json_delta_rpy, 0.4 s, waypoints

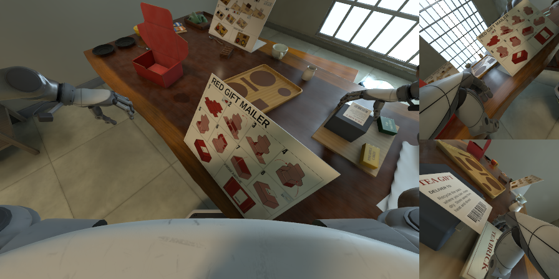R 626 -699 20, 4 -4 -100, 75 66 0, 104, tips 7 -24 127, 25 121 129, 6 121 129, -11 122 126. L 493 329 123, 7 -16 -99, -42 89 -17, 49, tips 13 -18 134, 25 -83 136, 7 -83 135, -12 -84 131. Base. Head 0 57. Camera 124 0 555, 54 0 -84, 0 -100 0

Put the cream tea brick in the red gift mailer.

{"right": {"position": {"x": 0.2, "y": -1.1, "z": 34.5}, "rotation": {"roll": -0.2, "pitch": 0.5, "yaw": 0.0}, "thumb": {"thumb_x": 0.2, "thumb_y": 31.2, "thumb_z": 6.6}, "index": {"index_x": -0.8, "index_y": -17.8, "index_z": 6.9}, "middle": {"middle_x": 0.1, "middle_y": -14.7, "middle_z": 6.0}, "ring": {"ring_x": 0.0, "ring_y": -2.2, "ring_z": 1.8}}, "left": {"position": {"x": -0.1, "y": -0.5, "z": 0.6}, "rotation": {"roll": 0.2, "pitch": -0.1, "yaw": 0.0}, "thumb": {"thumb_x": -0.2, "thumb_y": -0.3, "thumb_z": 0.2}, "index": {"index_x": 0.0, "index_y": -0.1, "index_z": 0.0}, "ring": {"ring_x": 0.0, "ring_y": -0.1, "ring_z": 0.0}}, "base": {"forward": -0.1, "left": -0.5, "turn_left": 0.0}, "head": {"pan": 0.1, "tilt": -0.1}}
